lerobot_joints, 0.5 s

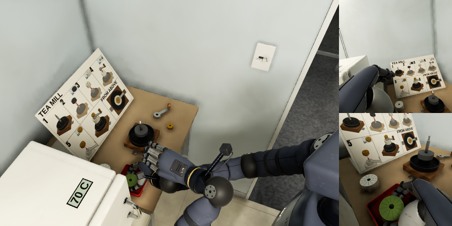R joints 35 5 -52 83 -14 -75 114, 637 6 28, 46 42 -79, 67 -74 0, 53, tips 15 12 124, 24 80 125, 6 79 125, -10 42 56, -22 41 51. L joints 52 11 -50 136 -1 -108 77, 480 -7 333, 52 -42 -74, -85 -26 -45, 96, tips 15 12 123, 21 -106 124, 4 -106 125, -13 -107 122, -28 -104 102. Torso joints 692. Camera 211 401 1109, 35 -54 -77, -84 -54 0
{"right_j1.pos": 34.9, "right_j2.pos": 5.2, "right_j3.pos": -51.8, "right_j4.pos": 83.2, "right_j5.pos": -13.8, "right_j6.pos": -74.9, "right_j7.pos": 114.0, "right_grip.pos": 55, "right_thumb_x.pos": 15.2, "right_thumb_y.pos": 11.7, "right_thumb_z.pos": 124.3, "right_index_x.pos": 24.1, "right_index_y.pos": 79.8, "right_index_z.pos": 125.4, "right_middle_x.pos": 6.4, "right_middle_y.pos": 79.2, "right_middle_z.pos": 125.3, "right_ring_x.pos": -9.9, "right_ring_y.pos": 42.2, "right_ring_z.pos": 56.2, "right_little_x.pos": -21.6, "right_little_y.pos": 41.4, "right_little_z.pos": 50.9, "left_j1.pos": 51.5, "left_j2.pos": 10.7, "left_j3.pos": -49.6, "left_j4.pos": 136.4, "left_j5.pos": -1.3, "left_j6.pos": -107.8, "left_j7.pos": 77.1, "left_grip.pos": 100, "left_thumb_x.pos": 15.1, "left_thumb_y.pos": 12.0, "left_thumb_z.pos": 123.1, "left_index_x.pos": 21.1, "left_index_y.pos": -105.7, "left_index_z.pos": 124.2, "left_middle_x.pos": 4.0, "left_middle_y.pos": -106.2, "left_middle_z.pos": 125.3, "left_ring_x.pos": -12.5, "left_ring_y.pos": -106.9, "left_ring_z.pos": 121.5, "left_little_x.pos": -28.1, "left_little_y.pos": -104.4, "left_little_z.pos": 102.2, "t1.pos": 691.6}

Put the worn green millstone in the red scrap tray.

{"right_j1.pos": 36.1, "right_j2.pos": 5.4, "right_j3.pos": -51.3, "right_j4.pos": 85.6, "right_j5.pos": -12.5, "right_j6.pos": -77.5, "right_j7.pos": 112.3, "right_grip.pos": 72, "right_thumb_x.pos": 15.2, "right_thumb_y.pos": 3.8, "right_thumb_z.pos": 124.4, "right_index_x.pos": 24.1, "right_index_y.pos": 89.1, "right_index_z.pos": 125.4, "right_middle_x.pos": 6.4, "right_middle_y.pos": 88.6, "right_middle_z.pos": 125.3, "right_ring_x.pos": -9.8, "right_ring_y.pos": 40.2, "right_ring_z.pos": 63.8, "right_little_x.pos": -20.7, "right_little_y.pos": 39.4, "right_little_z.pos": 57.5, "left_j1.pos": 51.5, "left_j2.pos": 10.8, "left_j3.pos": -49.6, "left_j4.pos": 136.5, "left_j5.pos": -1.4, "left_j6.pos": -107.8, "left_j7.pos": 77.1, "left_grip.pos": 100, "left_thumb_x.pos": 15.0, "left_thumb_y.pos": 12.0, "left_thumb_z.pos": 123.1, "left_index_x.pos": 21.1, "left_index_y.pos": -105.6, "left_index_z.pos": 124.2, "left_middle_x.pos": 4.0, "left_middle_y.pos": -106.2, "left_middle_z.pos": 125.3, "left_ring_x.pos": -12.6, "left_ring_y.pos": -106.9, "left_ring_z.pos": 121.5, "left_little_x.pos": -28.2, "left_little_y.pos": -104.4, "left_little_z.pos": 102.2, "t1.pos": 692.1}
